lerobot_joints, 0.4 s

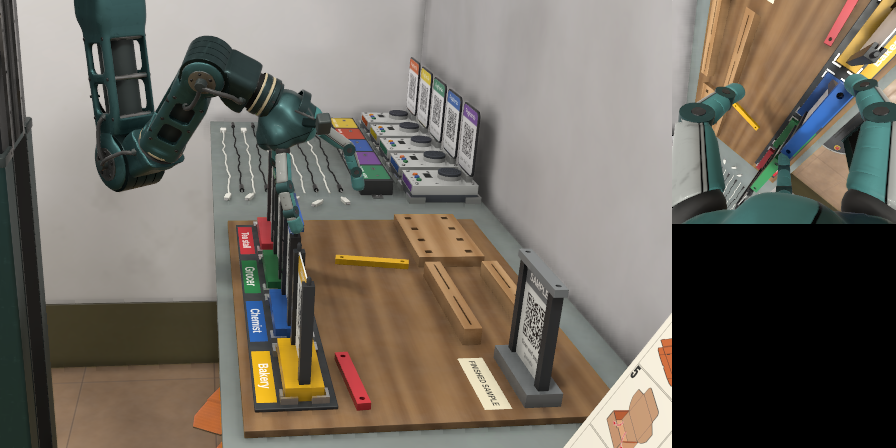R joints 53 1 139 45 -89 150, 380 -191 221, 40 -1 -92, -92 2 -40, 133, tips 0 -60 156, 71 41 152, -71 41 152. Torso joints 732. Base. Camera 202 -1348 633, 16 92 -36, 99 -16 5
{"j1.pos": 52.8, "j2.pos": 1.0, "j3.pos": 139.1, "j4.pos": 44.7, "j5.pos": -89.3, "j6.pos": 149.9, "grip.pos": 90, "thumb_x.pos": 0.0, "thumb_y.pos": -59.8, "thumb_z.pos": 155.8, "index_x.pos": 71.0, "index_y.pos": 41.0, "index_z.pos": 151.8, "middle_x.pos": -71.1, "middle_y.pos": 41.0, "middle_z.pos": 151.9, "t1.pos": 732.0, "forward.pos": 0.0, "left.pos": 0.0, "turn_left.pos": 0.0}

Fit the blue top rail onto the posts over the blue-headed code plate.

{"j1.pos": 52.8, "j2.pos": -0.1, "j3.pos": 138.2, "j4.pos": 44.7, "j5.pos": -87.9, "j6.pos": 148.5, "grip.pos": 80, "thumb_x.pos": 0.0, "thumb_y.pos": -60.4, "thumb_z.pos": 155.7, "index_x.pos": 45.5, "index_y.pos": 26.3, "index_z.pos": 156.7, "middle_x.pos": -45.7, "middle_y.pos": 26.4, "middle_z.pos": 156.8, "t1.pos": 732.0, "forward.pos": 0.0, "left.pos": 0.0, "turn_left.pos": 0.0}
